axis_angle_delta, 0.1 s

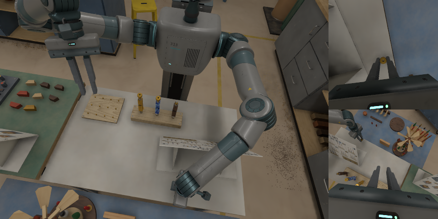R 534 -302 1289, 37 13 -92, 34 -94 0, 25. L 740 68 873, 0 0 -100, 100 -9 0, 24. Base. Camera 847 -40 1756, -52 -2 -85, -15 99 7

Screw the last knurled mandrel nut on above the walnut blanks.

right position: 0.0 0.0 0.0; rotation: 0.38 -0.92 -0.10 0.1
left position: -0.5 -0.3 7.0; rotation: -0.01 0.01 1.00 13.9; gripper: 0.0
base: 0.0 0.0 0.0
